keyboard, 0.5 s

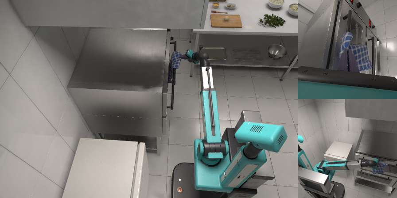R 213 1314 1383, -55 58 60, 68 73 -9, 3. Camera 1744, -4 81 59, 100 5 0

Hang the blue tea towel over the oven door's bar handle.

> d24 f69 s2 i2 j15 z2
